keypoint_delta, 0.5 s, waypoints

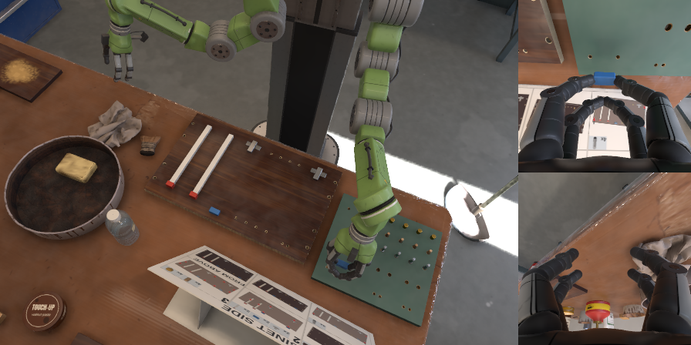R -447 969 942, -30 94 -16, 50 1 -87, 72, tips 18 -44 146, 18 44 146, -18 44 146, -18 -44 146. L 235 965 274, -12 96 -26, 91 0 -42, 24, tips 18 19 146, 18 -21 146, -18 -6 146, -18 4 146. Base. Camera 1064, 2 87 50, 100 -3 0

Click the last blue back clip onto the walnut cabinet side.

R500500500497500504502500496t500500500i500500500m500500500r500500500 L389504558485501507512501495t500478490i500531485m500531481r500469480 B500500500
